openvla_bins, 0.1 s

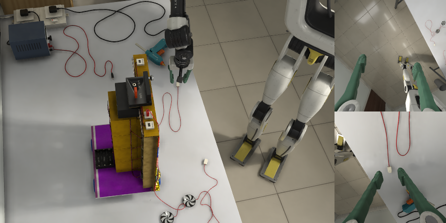R 51 -147 1887, -6 42 91, -100 3 -8, 41. L 764 75 943, -8 57 82, -85 -47 25, 124. Camera 1580, 5 -54 -84

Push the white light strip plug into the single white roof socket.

128 128 128 128 128 128 83 128 128 128 128 128 128 255
